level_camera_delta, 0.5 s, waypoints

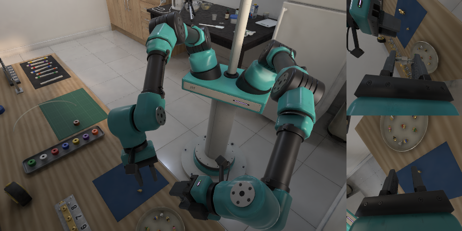R -81 560 353, 26 89 -38, -95 16 -29, 34. L 18 514 271, -72 59 38, 50 81 -30, 39. Camera 651, 0 66 75, 100 0 0

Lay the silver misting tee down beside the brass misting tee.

R438471608463466482500 L403498612530529514490
